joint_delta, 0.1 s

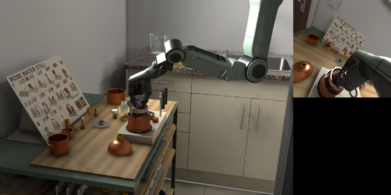R joints -31 -2 113 -29 -82 44, 523 169 1012, 6 -1 -100, 96 -27 6, 4, tips 20 39 148, 21 71 150, 8 54 75, -14 52 67. Torso joints 838. Base. Camera 173 1445 1504, 23 -91 -33, -97 -24 1

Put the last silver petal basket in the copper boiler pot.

R500498497500504502496t504520493i503480493m500500500r500500500 B500500500
